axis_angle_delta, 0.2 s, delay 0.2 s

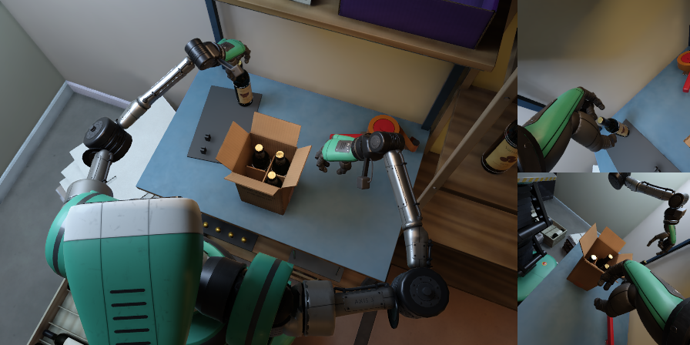R 422 -236 358, -1 1 -100, 3 100 1, 23, tips 15 28 125, 24 66 125, 6 65 125, -10 40 66, -22 39 59. L 641 122 371, 7 -3 -100, -97 22 -8, 36, tips 15 -11 124, 15 -81 125, 6 -43 74, -10 -40 66, -22 -40 59. Base. Camera -61 -300 1448, 34 21 -92, 36 -93 -8

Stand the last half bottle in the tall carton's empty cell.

right gripper: 2.2; thumb: 0.0 0.0 0.0; ring: 0.0 0.0 -0.1; little: 0.0 0.0 0.0
left position: 7.3 5.4 0.6; rotation: -0.01 -0.05 1.00 10.6; gripper: 3.6; thumb: 0.0 -0.1 0.0; index: 0.0 0.0 0.0; middle: 0.0 0.0 0.0; ring: 0.0 0.0 0.0; little: 0.0 0.0 0.0
base: 0.0 0.0 0.0
